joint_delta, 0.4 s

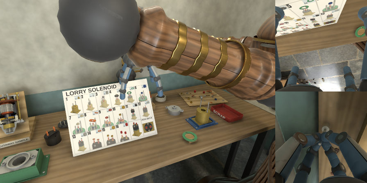R joints 11 91 -97 71 -104 84 138, 845 6 99, 25 -15 -96, -22 95 -21, 2, tips 0 -10 179, 10 0 179, 0 12 180, -11 0 179. L joints 61 110 -79 124 -68 88 -26, 538 236 281, 0 0 -100, 0 -100 0, 195, tips 0 110 179, 110 0 179, 0 -110 179, -110 0 179. Torso joints 231. Base. Camera 135 747 569, 57 -70 -43, -78 -62 -3

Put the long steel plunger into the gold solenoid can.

R502514509512509514505498t500517489i478500485m500475484r523500484 L500500500501500500500500
